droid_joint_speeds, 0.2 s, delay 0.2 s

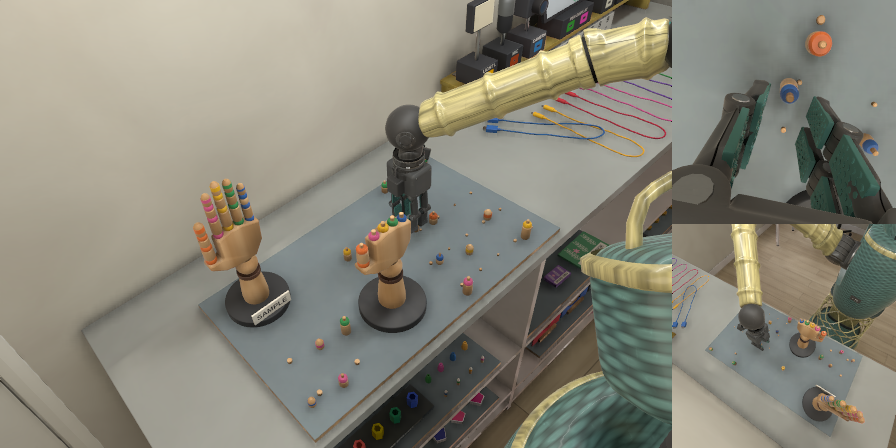R joints 137 37 37 107 -58 -65 -52, 714 -231 68, 0 0 -100, -99 -12 0, 36. Torso joints 427. Camera 26 308 892, 64 -33 -69, -54 -83 -11

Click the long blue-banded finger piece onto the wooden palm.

[-0.03, -0.01, -0.02, 0.01, -0.03, 0.06, 0.01, 0.68, 0.000]
